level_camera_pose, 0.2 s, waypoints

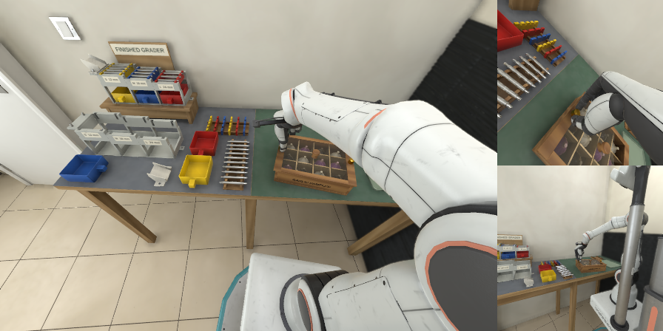R 134 510 527, 12 99 -1, -2 2 100, 5, tips 22 48 176, 22 84 178, 10 64 89, -14 61 79, -31 59 72. Base. Camera 614, 0 77 64, 100 0 0
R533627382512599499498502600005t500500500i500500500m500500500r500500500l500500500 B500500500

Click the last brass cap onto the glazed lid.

R533629382511599499499502600001t501510497i501489496l501500501 B500499500
